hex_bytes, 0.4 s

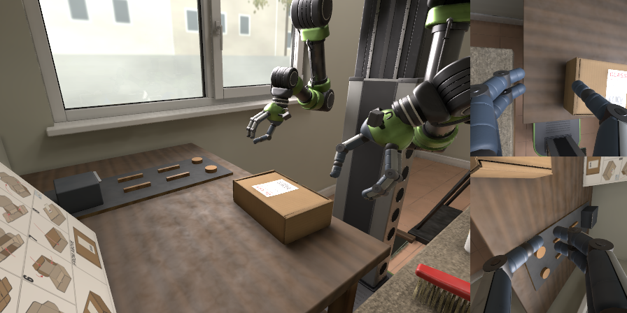R 65 238 873, -66 64 -39, -55 -77 -32, 13, tips 0 -16 146, 12 15 147, -12 14 146. L 231 219 458, -49 86 -12, -49 -16 86, 63, tips 0 41 145, 12 -40 147, -12 -39 146. Base. Camera 410, -1 34 94, 100 2 0

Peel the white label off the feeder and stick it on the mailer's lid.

805801800800800800E5A8008008008008008008008008008047F68018078037FB7F7800800800800800800800800800800800800
